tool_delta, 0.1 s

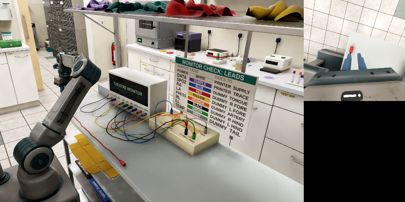R -514 505 1248, -18 98 11, 52 0 86, 19. Base. Camera 1437, 0 40 92, 100 -1 0

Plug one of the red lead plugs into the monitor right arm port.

R503492508496515513500 B500500500
